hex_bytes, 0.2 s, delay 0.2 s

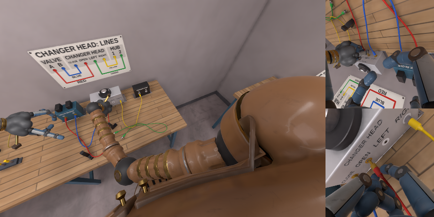R -474 753 543, -23 78 58, 29 62 -73, 0, tips 0 28 136, 15 0 182, 0 -24 92, -15 0 181. L -662 596 319, 39 79 48, -50 61 -61, 26, tips 0 23 163, 146 0 157, 0 -23 163, -141 0 162. Base. Camera 809, 0 81 58, 100 0 0

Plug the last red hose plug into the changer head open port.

7FE7D2820800800800FFF800800800800800800800800800800800800800800800800800800DD6800800800800800800800800800800800800800800800
